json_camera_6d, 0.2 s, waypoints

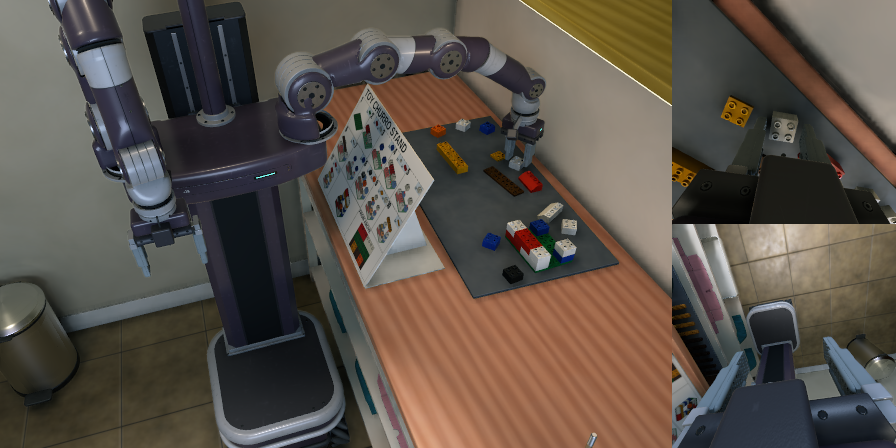R -298 68 1084, 6 75 66, -96 22 -17, 94. L 490 -179 1573, 11 72 69, 74 40 -54, 43. Base. Camera 975, -6 -75 -66
{"right": {"position": [-0.298, 0.068, 1.084], "rotation": [0.273, 0.626, -0.730, -0.960, 0.223, -0.168], "gripper": 0.094}, "left": {"position": [0.490, -0.179, 1.573], "rotation": [0.664, -0.565, 0.490, 0.740, 0.404, -0.537], "gripper": 0.043}, "base": [0.000, 0.000, 0.000]}

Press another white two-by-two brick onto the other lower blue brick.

{"right": {"position": [-0.298, 0.068, 1.084], "rotation": [0.273, 0.627, -0.729, -0.960, 0.223, -0.168], "gripper": 0.094}, "left": {"position": [0.491, -0.171, 1.580], "rotation": [0.664, -0.566, 0.489, 0.740, 0.403, -0.538], "gripper": 0.043}, "base": [0.000, 0.000, 0.000]}
